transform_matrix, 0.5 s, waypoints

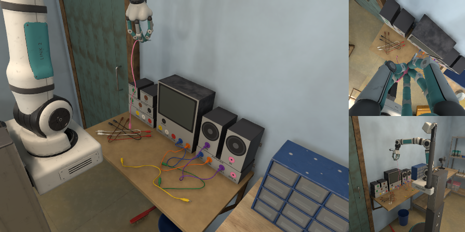R 548 147 590, 24 7 -97, -29 -95 -14, 8, tips 0 -11 146, 18 -6 145, 5 8 146, -9 12 145, -15 -6 145. Base. Camera -96 -623 853, 63 55 -55, 69 -72 7
matrix: 0.927 -0.291 0.238 0.548 -0.316 -0.946 0.072 0.147 0.204 -0.142 -0.969 0.590; gripper: 0.008; thumb: 0.000 -0.011 0.146; index: 0.018 -0.006 0.145; middle: 0.005 0.008 0.146; ring: -0.009 0.012 0.145; little: -0.015 -0.006 0.145
base: 0.000 0.000 0.000

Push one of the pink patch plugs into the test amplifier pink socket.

matrix: 0.927 -0.291 0.237 0.548 -0.316 -0.946 0.072 0.148 0.204 -0.142 -0.969 0.590; gripper: 0.000; thumb: -0.001 0.003 0.137; index: 0.006 -0.001 0.138; middle: -0.007 -0.007 0.133; ring: -0.001 -0.006 0.133; little: 0.002 0.004 0.133
